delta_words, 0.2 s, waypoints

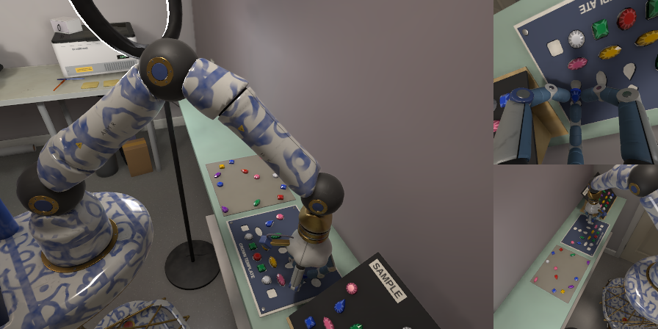R 133 597 371, -1 100 -1, 53 1 85, 18, tips 0 -18 132, 15 8 133, -14 8 133. Base. Camera 1467, 1 60 80, 100 -1 0

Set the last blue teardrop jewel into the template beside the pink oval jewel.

R down 5 away 1 ccw 2 close 15t500502499i497496498m502499499 B500500500
